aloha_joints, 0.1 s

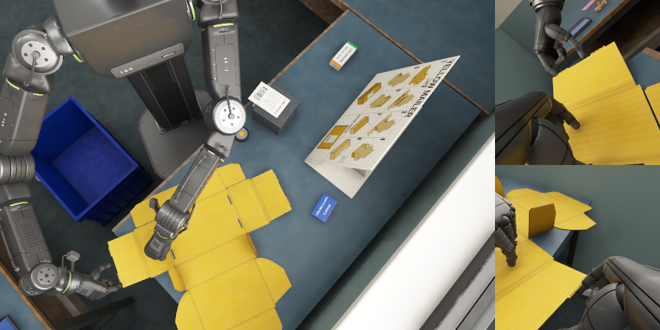R joints 42 49 -41 60 95 -62 -19, 567 -344 27, -24 40 -89, 95 31 -11, 32, tips 13 9 105, 11 70 105, 5 36 62, -8 34 56, -18 33 50. L joints 61 -11 -78 46 63 -45 -9, 544 -197 15, 0 -1 -100, -46 89 -1, 33, tips 13 -7 105, 12 -69 106, 5 -37 63, -8 -34 55, -18 -33 50. Torso joints 725. Base. Camera 674 27 1045, -24 11 -96, 41 91 1
[1.061, -0.193, -1.364, 0.808, 1.095, -0.787, -0.150, 0.41, 0.013, -0.007, 0.105, 0.012, -0.069, 0.106, 0.005, -0.037, 0.063, -0.008, -0.034, 0.055, -0.018, -0.033, 0.050, 0.736, 0.854, -0.722, 1.051, 1.664, -1.074, -0.323, 0.40, 0.013, 0.009, 0.105, 0.011, 0.070, 0.105, 0.005, 0.036, 0.062, -0.008, 0.034, 0.056, -0.018, 0.033, 0.050, 0.725, 0.000, 0.000, 0.000]

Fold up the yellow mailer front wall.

[1.054, -0.200, -1.364, 0.784, 1.101, -0.780, -0.169, 0.41, 0.012, -0.009, 0.105, 0.012, -0.073, 0.106, 0.005, -0.037, 0.062, -0.009, -0.034, 0.055, -0.017, -0.033, 0.050, 0.738, 0.912, -0.776, 1.252, 1.512, -1.012, -0.162, 0.41, 0.012, 0.009, 0.105, 0.015, 0.071, 0.106, 0.005, 0.036, 0.062, -0.008, 0.034, 0.055, -0.017, 0.033, 0.050, 0.725, 0.000, 0.000, 0.000]
